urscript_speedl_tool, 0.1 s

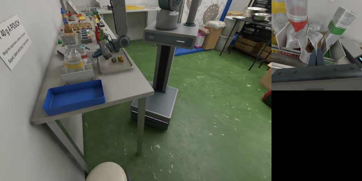R -273 354 724, -90 39 -20, -37 -43 82, 1. Base. Camera 1236, 0 66 75, 100 0 0

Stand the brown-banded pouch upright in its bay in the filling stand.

speedl(in_tool([0.007, 0.003, 0.001, 0.00, 0.00, 0.00]), a=5)
rq_move(248)
set_base([0.000, 0.000, 0.00])
